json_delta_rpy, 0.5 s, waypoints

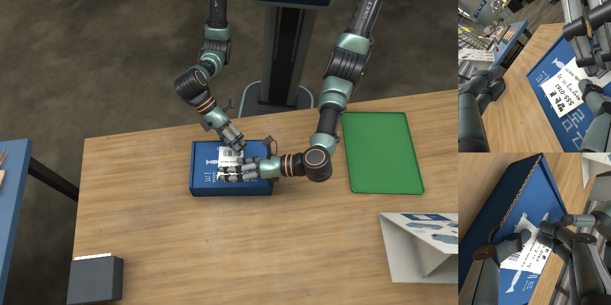R 579 -95 100, 41 62 -67, 37 56 74, 11, tips 0 -14 145, 12 15 146, -12 15 147. L 663 -95 142, 5 -94 -34, -67 21 -71, 107, tips 0 71 142, 12 -53 146, -12 -53 147. Base. Camera 987 6 922, -42 -13 -90, -20 98 -5

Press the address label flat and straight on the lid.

{"right": {"position": {"x": 1.1, "y": 1.1, "z": -4.8}, "rotation": {"roll": -0.1, "pitch": 0.2, "yaw": -0.1}, "grip": 0.18, "thumb": {"thumb_x": 0.0, "thumb_y": -12.3, "thumb_z": 4.1}, "index": {"index_x": 0.0, "index_y": -0.3, "index_z": 0.7}, "middle": {"middle_x": 0.0, "middle_y": -0.4, "middle_z": 0.0}}, "left": {"position": {"x": -2.4, "y": 99.5, "z": -9.2}, "rotation": {"roll": 0.5, "pitch": -1.0, "yaw": -0.2}, "grip": 0.88, "thumb": {"thumb_x": 0.0, "thumb_y": 1.6, "thumb_z": -0.9}, "index": {"index_x": 0.0, "index_y": 0.3, "index_z": -0.2}, "middle": {"middle_x": 0.0, "middle_y": 0.3, "middle_z": -0.2}}}
